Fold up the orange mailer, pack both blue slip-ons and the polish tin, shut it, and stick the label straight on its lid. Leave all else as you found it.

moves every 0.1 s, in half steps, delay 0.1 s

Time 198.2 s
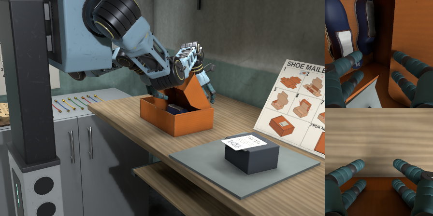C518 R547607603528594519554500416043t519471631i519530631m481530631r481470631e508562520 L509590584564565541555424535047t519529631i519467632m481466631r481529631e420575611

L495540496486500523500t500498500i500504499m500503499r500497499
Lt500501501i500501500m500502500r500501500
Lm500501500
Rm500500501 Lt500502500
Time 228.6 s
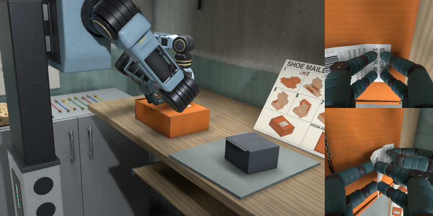C518 R508599582562567541554426539000t518489625i519501622m481504623r481492624e517569497 L524604592500600500583500555005t518510631i519489631m481490631r481510631e455541623

R495500496t500481506i500533509m500530508r500474507
R490500492t500493502i500514503m500513503r500481504 Lt500507502m500498500r500506502
R489498490t500499500i500503500m500503500r500487502 Lm500498501r500507503
R483496488t500502499i500497499m500498499r500493500 Lt500507503
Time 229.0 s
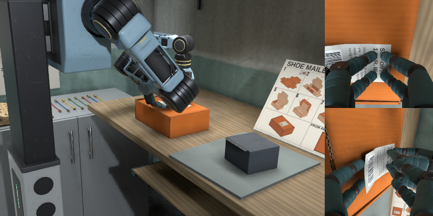C518 R507599581562567541554425539043t518471632i519530632m481529632r481468632e516570496 L524604592500600500583500556005t518510631i519490631m481489631r481510630e455541623

R482496485
R483496488m500499500r500501499
Rr500507499 Lr500508503
Rr500509499 Li500498500
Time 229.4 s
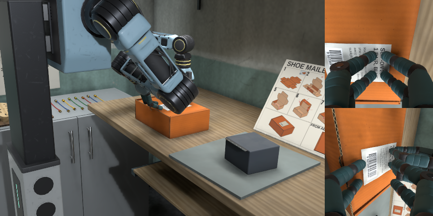C518 R505598579562567541554425539039t518473631i519527631m481527631r481464632e516570496 L524604592501600501583499556006t518511631i519489631m481489631r481510631e455541623

hold
Li500499500m500499500
hold
Lt501506502i500501500
hold
R501500503 Lm500501500r500508503
Lr500508502
Li500501499
R502502501 Lr500509502
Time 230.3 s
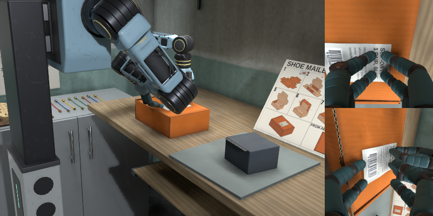C518 R504598580562567541554426539038t518473631i519527631m481527631r481473631e516570496 L524604592501600500583499556007t519511631i519488631m481489631r481511631e455541623

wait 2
Li500500501
R495496496499502502500 Lt500518502i500490501m500489500r500518502
R487490487500504506500 Lt500520501m500487499r500520501
R484480473497506514500 L499506502t500520501i500491500m500486499r500520501
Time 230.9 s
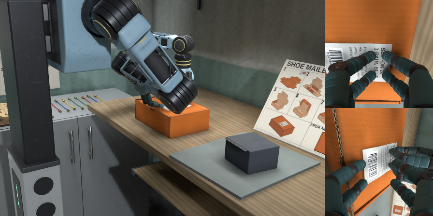C518 R504598579562567541554426539038t518473631i519527631m481527631r481473631e516570496 L524604592501600500583499556013t519515631i519486631m481485631r481515631e455541623

R489472456491504520500e508500482 L499490502499502502500t500516501i500494500m500494500r500517501
R506462439485502525500e520494466 L492476497t500510501i500494500m500499500r500510501
R525452424482500528500e531488451 L481466487t500494499i500507498m500508499r500492499
R546444412480500529500e538482437 L463464473t500478494i500523491m500523492r500470491
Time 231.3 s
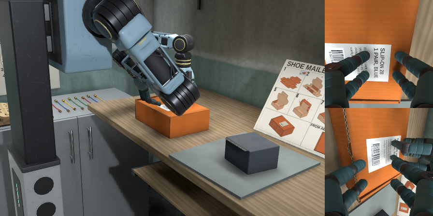C518 R503594573555575537563434541038t518473631i519527631m481527631r481473631e516571494 L524603593500600500583500555038t519532632i519478631m481477631r481532632e455541624

R563440407480500529500e541476427 L443470462t500469489i500536481m500535483r500457481
R573442413480502529500e539470427 L436484458t500500501i500496501m500498501r500499500
R578448425480502527500e539466435 L437500460t500510505i500481507m500484506r500514506
R566460446484500522500e535464453 L448516466
